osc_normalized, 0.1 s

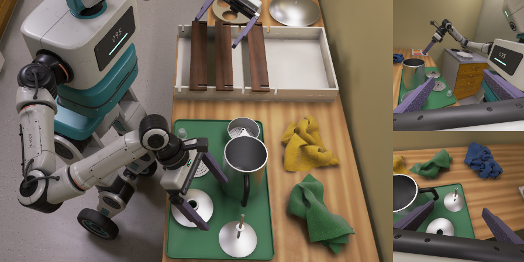R 586 -305 206, 54 2 -84, 8 -100 2, 128. L 382 187 289, -14 -97 -18, -94 7 34, 128. Camera 744 -749 1146, -24 53 -81, 91 42 0

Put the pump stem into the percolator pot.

[0.031, 0.029, 0.040, 0.010, -0.020, -0.055, -1.00, 0.000, 0.000, 0.000, 0.000, 0.000, 0.000, -1.00]
